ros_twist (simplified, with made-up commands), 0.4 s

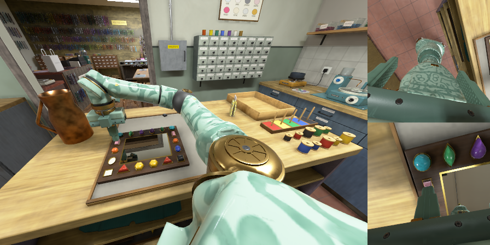R 493 -339 1116, 0 0 -100, -80 -59 0, 0. L 337 90 1392, 0 0 -100, 0 -100 0, 110. Base. Head -68 32. Camera 90 -83 1427, 33 -79 -52, -92 -38 0

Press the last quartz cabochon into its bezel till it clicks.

right_twist: {linear: {x: 0.002, y: -0.001, z: -0.024}, angular: {x: 0.00, y: 0.00, z: 0.00}}
right_gripper: {position: 0.000}
left_twist: {linear: {x: 0.000, y: 0.000, z: 0.000}, angular: {x: 0.00, y: 0.00, z: 0.00}}
left_gripper: {position: 0.110}
cmd_vel: {linear: {x: 0.000, y: 0.000}, angular: {z: 0.000}}
head: {pan: 0.00, tilt: 0.00}
